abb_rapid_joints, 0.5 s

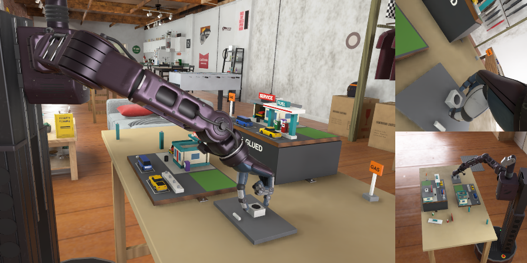R joints 92 64 -122 74 83 -23 0, 562 -441 882, 7 -25 -96, 96 27 0, 26, tips 12 13 104, 13 66 105, 6 37 61, -8 33 54, -18 33 49. Torso joints 681. Base. Camera 338 -983 1187, 16 96 -25, 99 -15 3
MoveAbsJ [91.6,64.2,-122.1,73.5,82.7,-22.6,-0.3], vmax, fine, tool0;
g_MoveTo 26.0;
Set_thumb [12.4,12.7,104.3];
Set_index [12.6,65.6,105.0];
Set_middle [5.6,36.8,61.5];
Set_ring [-8.4,33.3,54.5];
Set_little [-17.8,32.8,49.2];
Set_torso [681.0];
Set_base [0.0,0.0,0.0];

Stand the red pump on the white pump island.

MoveAbsJ [93.0,65.0,-121.6,74.6,82.7,-24.4,-0.6], vmax, fine, tool0;
g_MoveTo 25.8;
Set_thumb [12.4,13.2,104.4];
Set_index [12.6,64.9,105.0];
Set_middle [5.6,36.7,61.5];
Set_ring [-8.5,33.3,54.9];
Set_little [-17.5,33.2,49.0];
